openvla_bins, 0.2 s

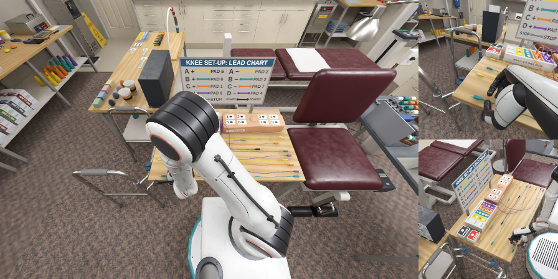R -235 210 868, -46 52 72, -2 -82 58, 3, tips 24 49 155, 25 84 157, 9 62 105, -14 57 94, -30 56 84. Base. Head 0 54. Camera 864, 0 -58 -81

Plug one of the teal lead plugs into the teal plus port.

114 132 141 128 128 128 5 128 128 128 128 128 128 128 128 128 128 128 128 128 128 128 128 128 128 128 128
